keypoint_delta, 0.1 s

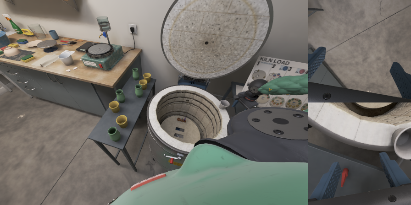R 569 653 481, 0 100 0, -30 0 95, 66. L -867 215 42, 0 100 0, -87 0 -50, 110. Base. Head -30 50. Camera 1268, 0 77 64, 100 0 0

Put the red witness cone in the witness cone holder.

R545503482503499500498499498 L500500500 B500500500
